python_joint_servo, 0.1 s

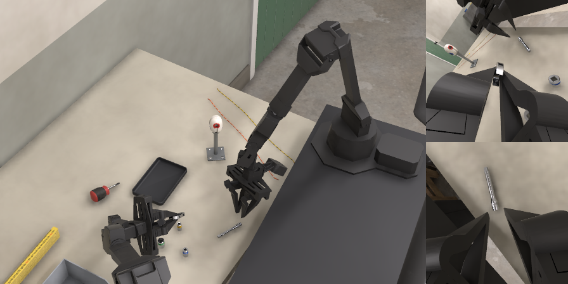R joints 50 17 131 44 21 133, 253 -163 784, -2 37 -93, 84 -50 -21, 23. L joints 40 53 73 81 64 1, 387 -33 836, -35 -85 -38, -37 50 -78, 7. Camera -194 933 2268, 30 -63 -72, -90 -44 0
right.servo_j([0.871, 0.304, 2.283, 0.760, 0.367, 2.325])
right.gripper.move(0.023)
left.servo_j([0.689, 0.926, 1.281, 1.406, 1.111, 0.020])
left.gripper.move(0.007)

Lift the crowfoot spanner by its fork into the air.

right.servo_j([0.885, 0.353, 2.272, 0.833, 0.334, 2.260])
right.gripper.move(0.024)
left.gripper.move(0.002)
